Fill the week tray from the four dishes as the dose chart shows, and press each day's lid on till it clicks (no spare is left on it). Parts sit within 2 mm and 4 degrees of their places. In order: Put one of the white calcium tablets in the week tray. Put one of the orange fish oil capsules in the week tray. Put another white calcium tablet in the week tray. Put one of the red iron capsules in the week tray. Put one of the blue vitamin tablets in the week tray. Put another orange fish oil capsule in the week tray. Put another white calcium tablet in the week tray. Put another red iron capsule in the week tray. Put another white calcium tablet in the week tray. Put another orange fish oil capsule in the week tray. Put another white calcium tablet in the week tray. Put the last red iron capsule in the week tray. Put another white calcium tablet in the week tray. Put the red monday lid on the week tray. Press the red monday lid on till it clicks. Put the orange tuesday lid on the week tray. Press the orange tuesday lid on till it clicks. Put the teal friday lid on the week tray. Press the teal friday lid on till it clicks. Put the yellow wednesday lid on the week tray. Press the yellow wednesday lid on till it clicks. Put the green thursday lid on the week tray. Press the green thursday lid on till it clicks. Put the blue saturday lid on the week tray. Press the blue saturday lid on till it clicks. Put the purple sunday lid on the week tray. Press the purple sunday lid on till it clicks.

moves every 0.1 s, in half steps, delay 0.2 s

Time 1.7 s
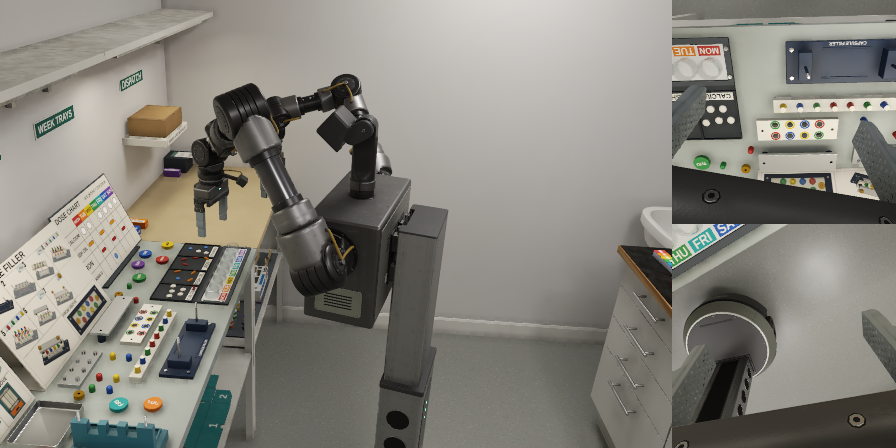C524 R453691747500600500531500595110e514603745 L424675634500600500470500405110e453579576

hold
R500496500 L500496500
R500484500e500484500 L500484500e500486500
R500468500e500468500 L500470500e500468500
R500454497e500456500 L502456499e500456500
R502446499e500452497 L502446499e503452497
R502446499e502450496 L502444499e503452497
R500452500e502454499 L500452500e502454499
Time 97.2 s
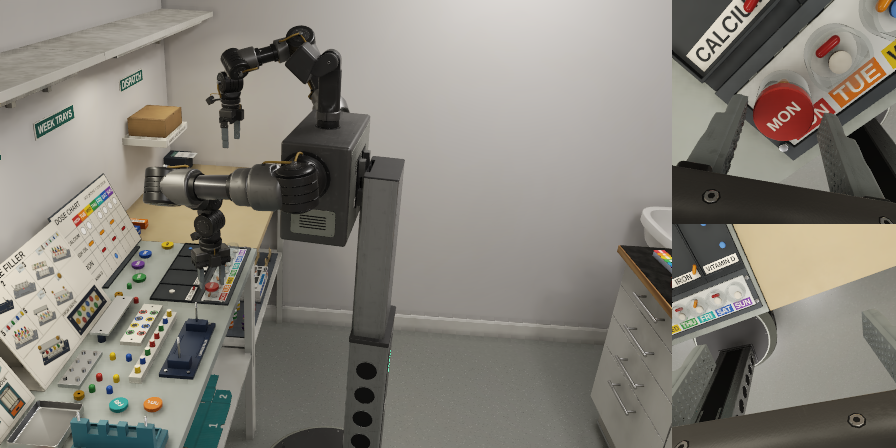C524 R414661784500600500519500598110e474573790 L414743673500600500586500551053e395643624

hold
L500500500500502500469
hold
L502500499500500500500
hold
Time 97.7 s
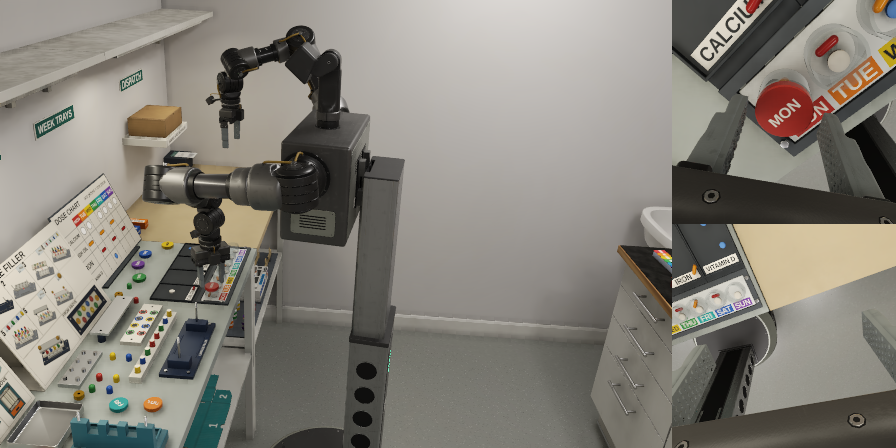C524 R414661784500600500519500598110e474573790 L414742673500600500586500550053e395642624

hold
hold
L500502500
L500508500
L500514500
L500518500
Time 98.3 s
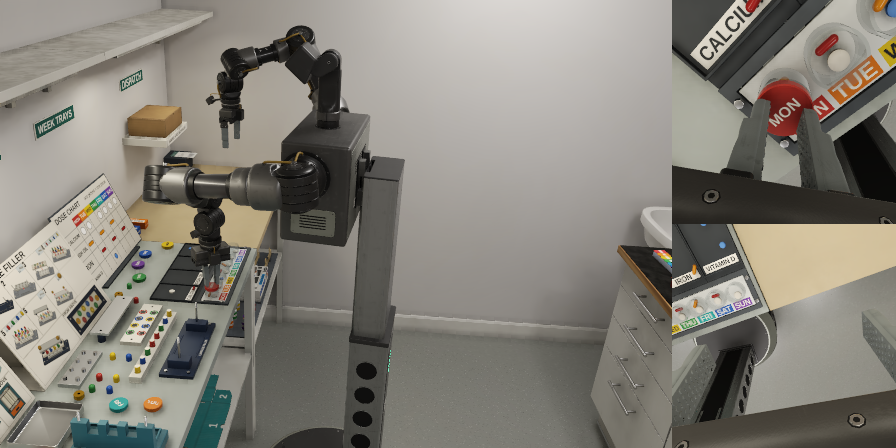C524 R414661784500600500519500598110e474573790 L414742673500600500586500551022e395642624

L500520500
L499528498
L499534498
L499536498
hold
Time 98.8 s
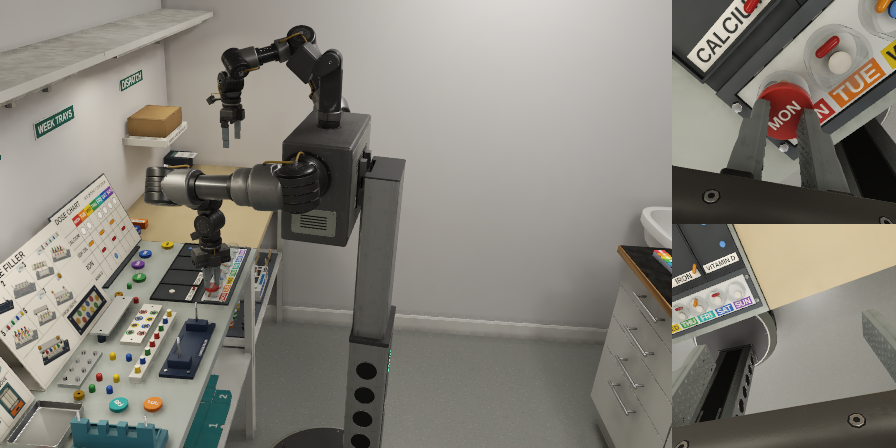C524 R414660784500600500519500598110e474573790 L414744673499600500586500551022e395643624

hold
L499502496
L498470488
L493438461500496500500
L492420428500490500536
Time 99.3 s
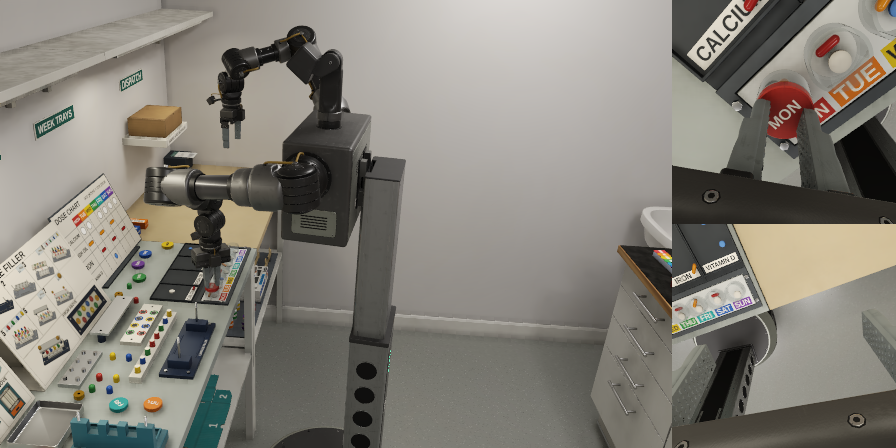C524 R414661784500600500519500598110e474573790 L414743672500600500586500551022e395643624

L494424406500486500500
L493434399500484500500e475444406
L488454393500482500500e481456401
L484474388499480498500e487474388
L485488387499482498500e496488383
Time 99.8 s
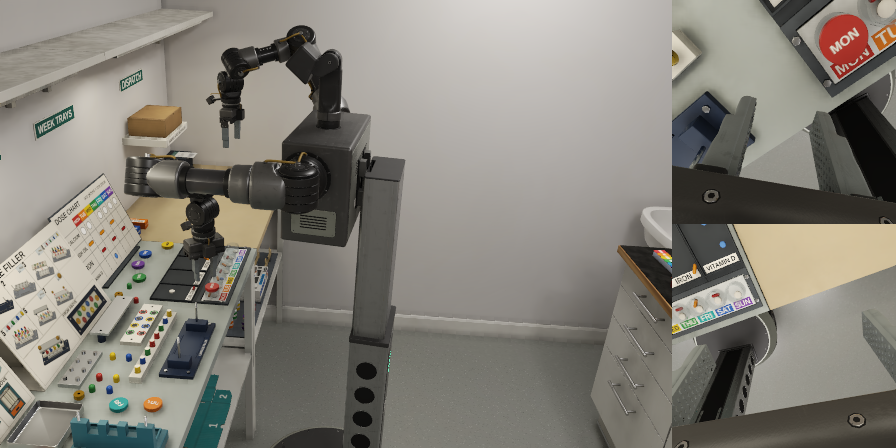C524 R414660784500600500519500598110e474573790 L412726653499600501581500559049e389631607

L488494384499482498500e503490382
L490498380500482500500e510494376
L489498381500482500500e519494377
L489498381500482500500
L487502383500482500500
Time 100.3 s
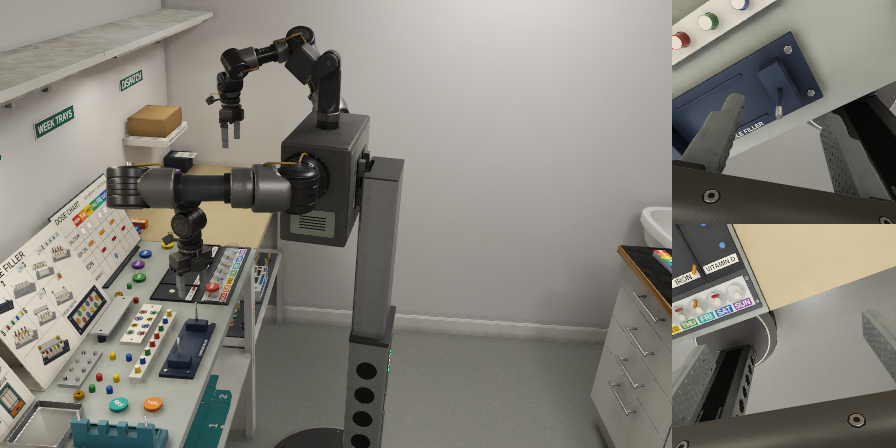C524 R414660784500600500519500598110e474573790 L409723624500600501570500572058e389626577

L487502383499482498500
L487500383497482500500
L488500384498482501500
L488500384500482500500e581492385
L487500383500482500500
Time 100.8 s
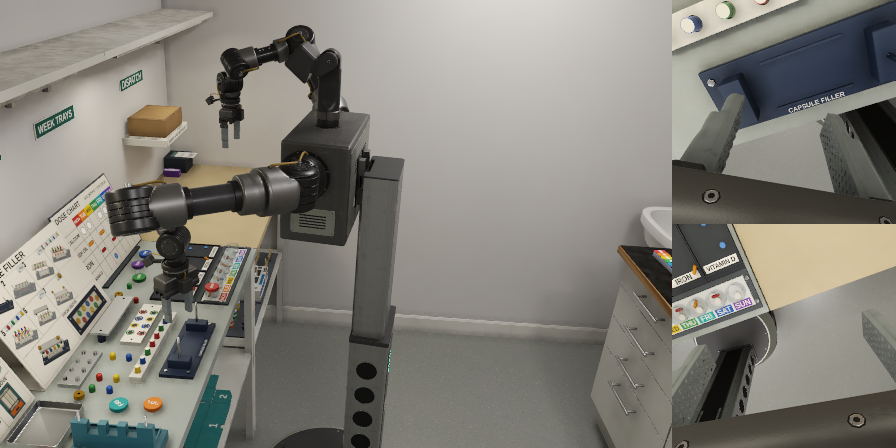C524 R414661784500600500519500598110e474573790 L406723594500600500558500582058e401626543

L487502385500482500500
L487508385498482501500
L488516387498482501500
L489534394500482500500
L491552408500484500500
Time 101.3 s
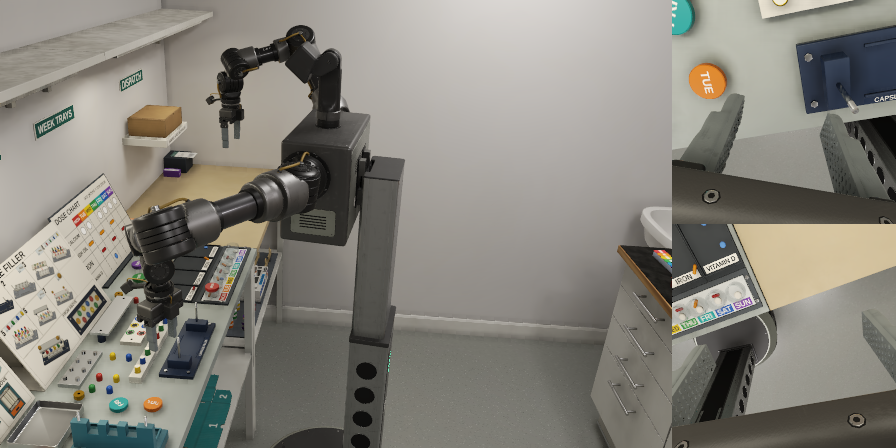C524 R414661784500600500519500598110e474573790 L404724564500600500544500590058e424626517

L491566427498486501500
L493570446498488501500
L495560470
L500544487
L500522497
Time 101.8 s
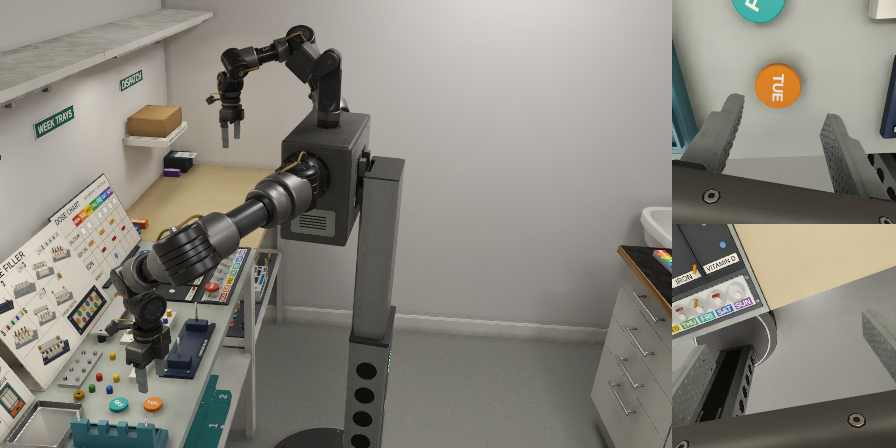C524 R414660784500600500519500598110e474573790 L402739544500600500532500595058e436631509

hold
hold
hold
hold
L498520504
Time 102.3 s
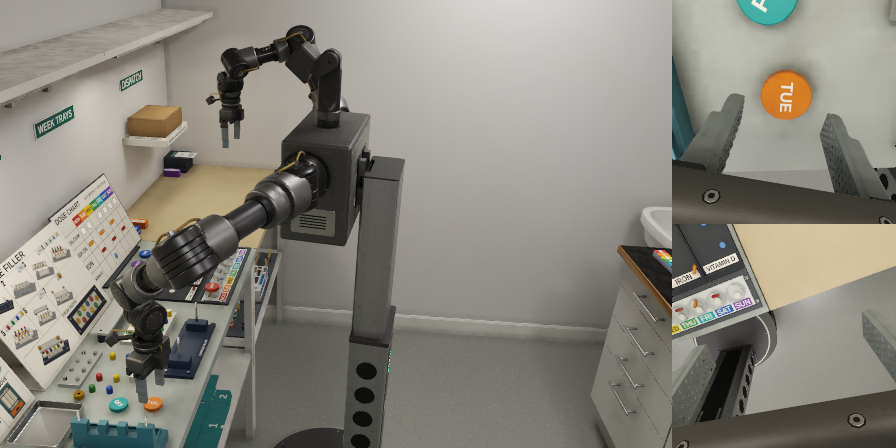C524 R414661784500600500519500598110e474573790 L402743543499600500532500595058e435633509

L498538504e486526512
L500544503e488528510
L500536500e495526507
L500522500500498500500e494512505
L500512500e497506503
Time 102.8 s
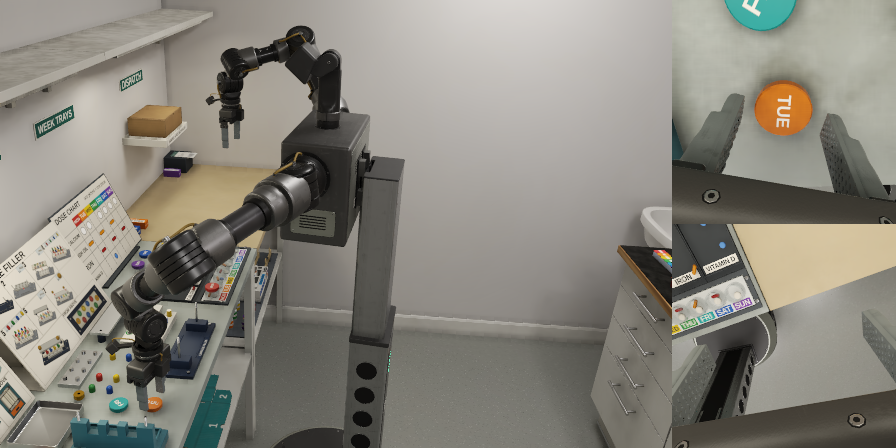C524 R414661784500600500519500598110e474573790 L402750544500600500532500595058e433637511

L500504500
hold
hold
L500500500500500500474
hold
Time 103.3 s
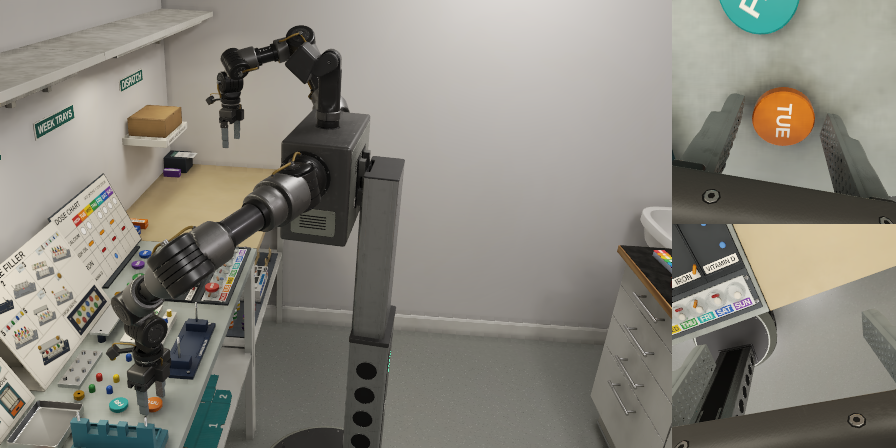C524 R414661784500600500519500598110e474573790 L402752544500600500531500595058e432639512

hold
hold
hold
hold
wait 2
L500476503
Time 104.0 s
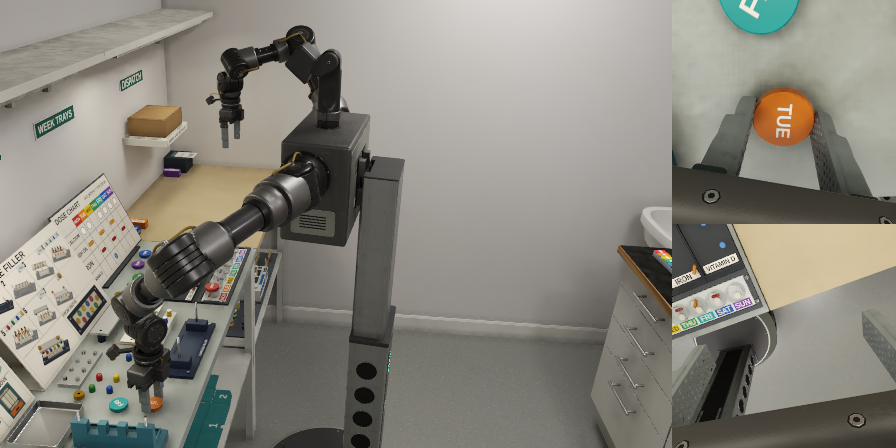C524 R414661784500600500519500598110e474573790 L402752544500600500531500595042e432639512

L501448507
L504424526500492500500
L506412545500482500500
L507404557500472500500
L506406563499468498500
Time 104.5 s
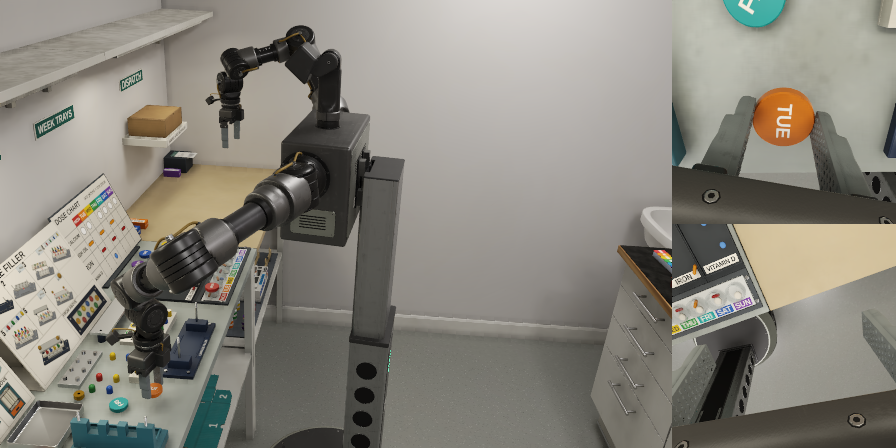C524 R414661784500600500519500598110e474573790 L402741547499600500527500596042e435636510

L508424577500466497500e457470526
L509448592500464497500
L513468605499464498500
L512484610500464500500
L510494614500464500500
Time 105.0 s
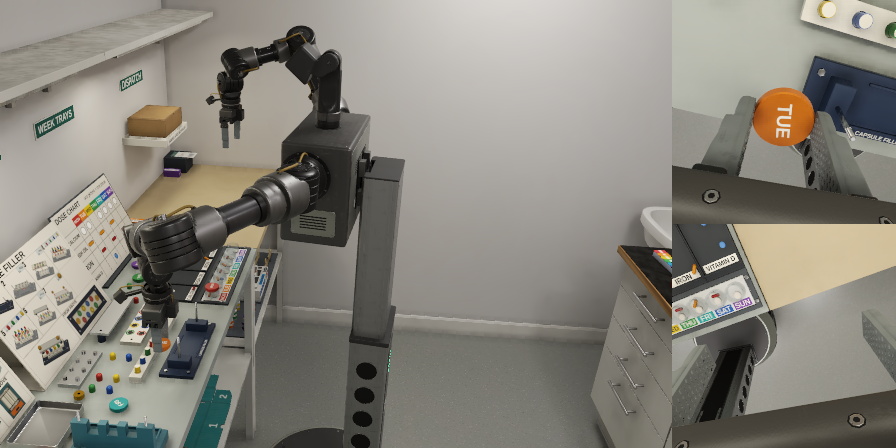C524 R414661784500600500519500598110e474573790 L404722566500600500499500600042e428629514

L512500613502464499500e412498600
L513500615502464499500e412486613
Re498500501 L512500613500464500500e423484620
Re497500500 L513500615500464500500e433492625
Re499500498 L513500612500466500500e444500623
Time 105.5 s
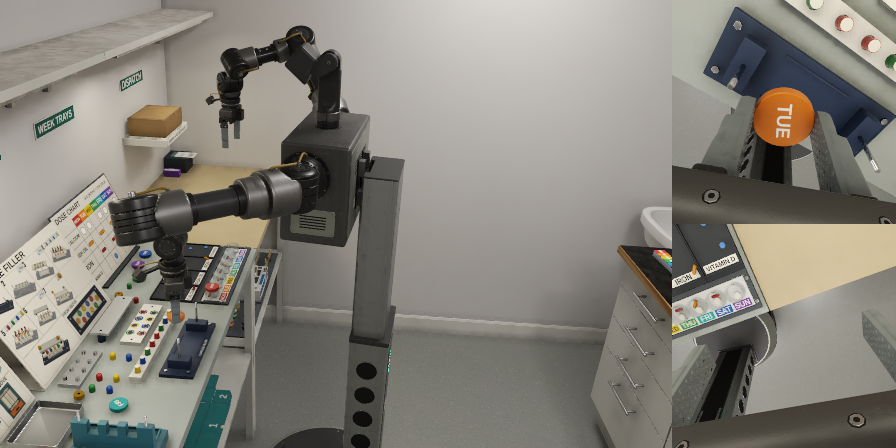C524 R414660784500600500519500598110e474573790 L406721595500600500468500595042e405628537

Re502498499 L513498612500464500500e457502623
L512500613501464502500e464506625
L513500612503464500500e477492627
L513500612502464499500e485482631
L512504610500464500500e492490624
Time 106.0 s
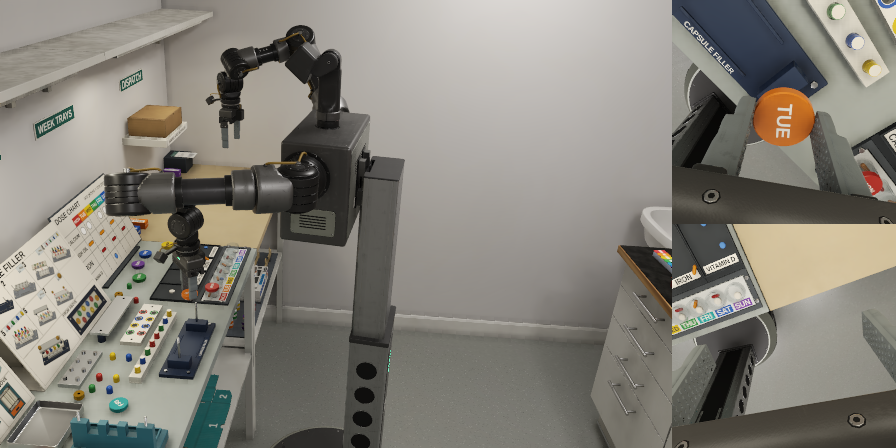C524 R414661784500600500519500598110e474573790 L409721624499600500441500580042e390627569

L512508613500466500500e500506618
L512516610501466502500e505518611
L511520609501464502500
L511532606503464500500
L511542603502464499500
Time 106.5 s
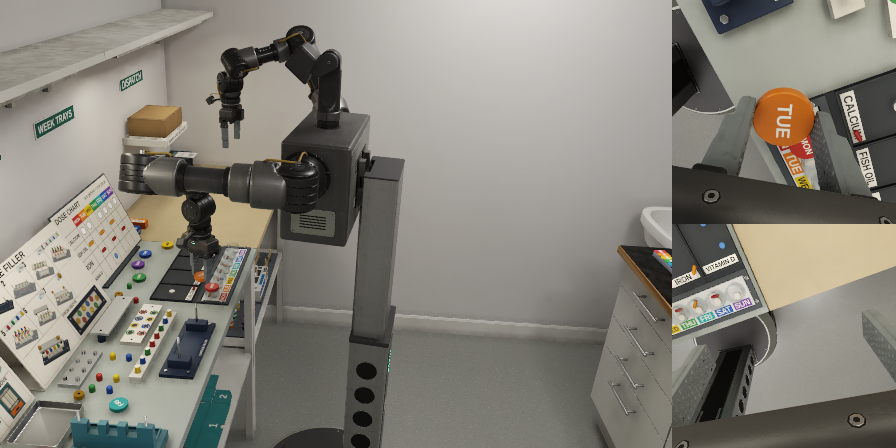C524 R414661784500600500519500598110e474573790 L411723652500600499419500558042e388627601

L511550600500466500500
L510550596501466502500
L510546589501470502500
L507542573501476502500
L502536543501486502500
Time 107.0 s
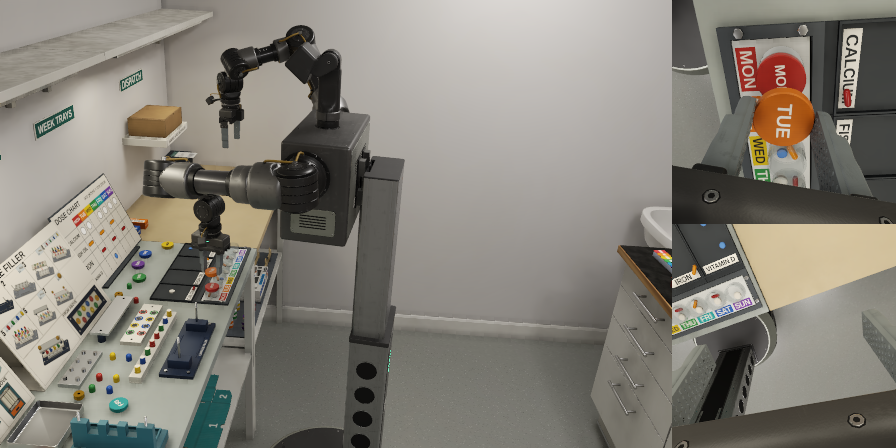C524 R414661784500600500519500598110e474573790 L414735678500600500405500530042e395638625

L500532516
L500518500
L500506497
hold
L500500500
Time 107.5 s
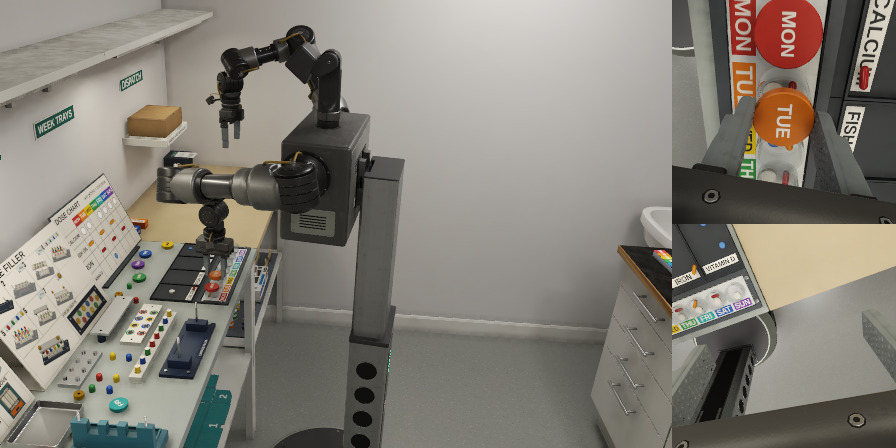C524 R414661784500600500519500598110e474573790 L414742686500600500402500522042e400646634

hold
L500502500
L500506497
L500510494
L500512494
